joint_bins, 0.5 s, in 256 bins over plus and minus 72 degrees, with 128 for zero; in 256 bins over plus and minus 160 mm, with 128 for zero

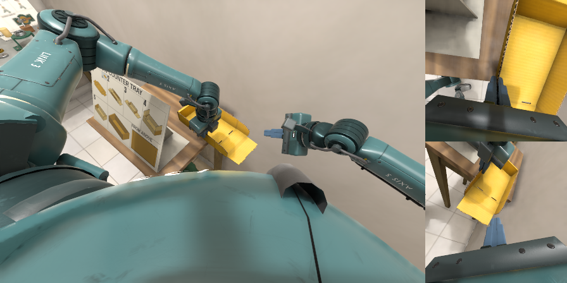R joints 52 42 -72 113 -122 45 -50, 457 -24 130, 35 64 -68, 77 22 60, 0. L joints 89 38 -120 103 -106 67 140, 434 198 43, 7 14 -99, 93 -36 1, 2. Torso joints 398. Base. Head 22 56. Camera 95 26 553, 52 21 -83, 37 -93 0

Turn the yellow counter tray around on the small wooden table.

128 123 127 122 123 128 127 0 129 129 129 129 130 129 126 46 128 128 128 128 128 128
